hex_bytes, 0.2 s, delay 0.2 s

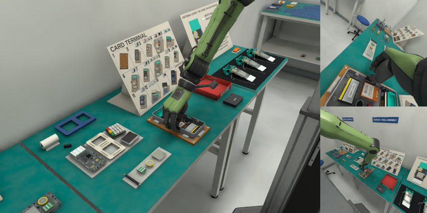R 55 572 707, -6 100 0, -69 -4 -73, 11, tips 14 34 124, 24 60 125, 6 60 125, -10 40 66. Base. Camera 1443, 0 57 82, 100 0 0

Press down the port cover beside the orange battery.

7FC7FE7F7800800800DCB800800800800800800800800800800800800800800800
